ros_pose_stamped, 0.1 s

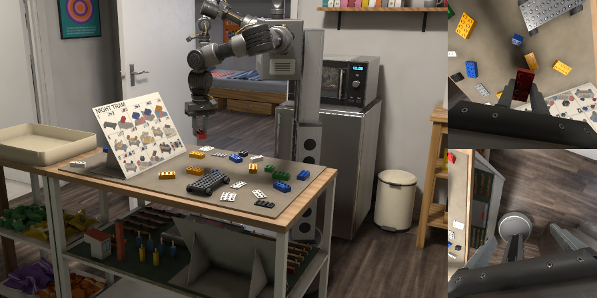R 404 -215 352, 0 0 -100, 0 -100 0, 110. L 413 517 174, 2 -5 -100, 93 37 0, 31. Base. Camera 365 2262 637, -3 -96 -29, -100 3 0
right_pose: {position: {x: 0.4038, y: -0.2149, z: 0.3517}, orientation: {x: -1.000, y: 0.001, z: 0.000, w: 0.000}}
right_gripper: {position: 0.1100}
left_pose: {position: {x: 0.4131, y: 0.5168, z: 0.1736}, orientation: {x: 0.560, y: 0.828, z: -0.014, w: 0.023}}
left_gripper: {position: 0.0306}
base: {forward: 0.0000, left: 0.0000, turn_left: 0.000}

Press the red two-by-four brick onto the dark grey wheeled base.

right_pose: {position: {x: 0.4039, y: -0.2153, z: 0.3515}, orientation: {x: -1.000, y: 0.001, z: 0.000, w: 0.000}}
left_pose: {position: {x: 0.4039, y: 0.5749, z: 0.1494}, orientation: {x: 0.474, y: 0.880, z: -0.009, w: 0.012}}
left_gripper: {position: 0.0204}
